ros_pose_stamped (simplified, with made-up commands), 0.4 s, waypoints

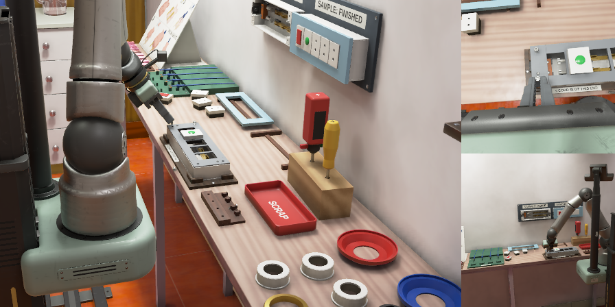R 263 391 73, 59 1 -81, 1 -100 0, 8. Base. Camera -50 -1048 619, 29 87 -40, 95 -31 3
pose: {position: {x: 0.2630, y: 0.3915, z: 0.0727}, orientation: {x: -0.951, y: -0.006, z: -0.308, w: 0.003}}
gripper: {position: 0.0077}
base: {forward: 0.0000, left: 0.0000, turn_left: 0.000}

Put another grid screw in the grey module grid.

pose: {position: {x: 0.2642, y: 0.3909, z: 0.0713}, orientation: {x: -0.951, y: -0.005, z: -0.310, w: 0.006}}
gripper: {position: 0.0000}
base: {forward: 0.0000, left: -0.0002, turn_left: 0.000}
